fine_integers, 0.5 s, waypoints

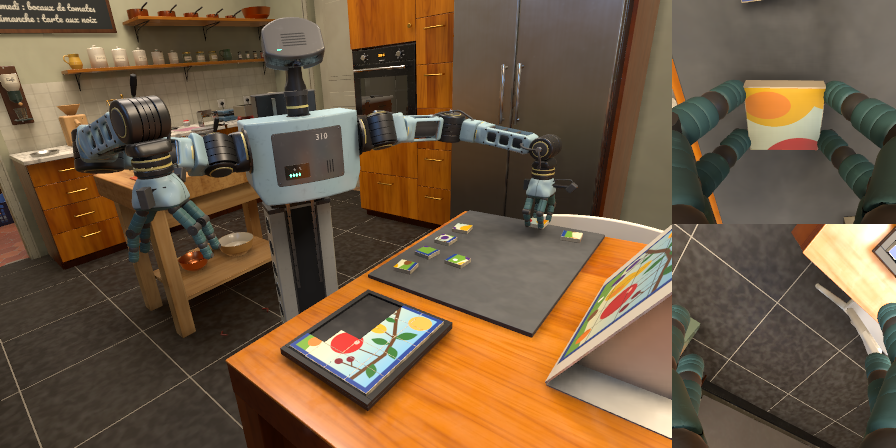R 451 -360 261, -1 0 -100, 43 91 0, 112, tips 19 -66 131, 19 66 131, -19 66 131, -19 -66 131. L 315 634 52, 1 0 -100, 41 -91 0, 45, tips 19 31 131, 19 -30 131, -19 -30 131, -19 31 131. Base. Camera 1146 -302 526, -88 31 -36, 36 93 -9
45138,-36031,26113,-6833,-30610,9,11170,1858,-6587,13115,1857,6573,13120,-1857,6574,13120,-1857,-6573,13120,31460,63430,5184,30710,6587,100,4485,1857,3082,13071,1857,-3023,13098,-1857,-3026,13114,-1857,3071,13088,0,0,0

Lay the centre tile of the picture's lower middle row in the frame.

45134,-36087,26094,-6831,-30601,-20,11170,1858,-6583,13117,1857,6567,13123,-1857,6567,13123,-1857,-6567,13123,36317,44956,7173,28728,12694,43,2989,1857,2404,12975,1857,-1795,12882,-1857,-1789,12894,-1857,1786,12870,5,-1,-1
